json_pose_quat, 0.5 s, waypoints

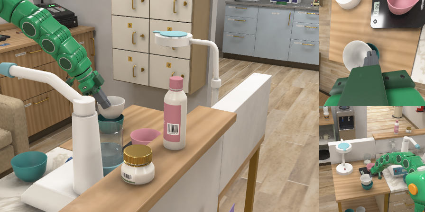R 751 211 131, 42 31 -85, 30 -93 -19, 2. Camera 1594 -903 663, -45 82 -36, 87 49 1
{"arm": {"position": [0.751, 0.211, 0.131], "rotation": [0.131, -0.954, -0.127, -0.238], "gripper": 0.002}}

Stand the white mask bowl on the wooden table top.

{"arm": {"position": [0.753, 0.325, 0.153], "rotation": [0.127, -0.955, -0.126, -0.237], "gripper": 0.000}}
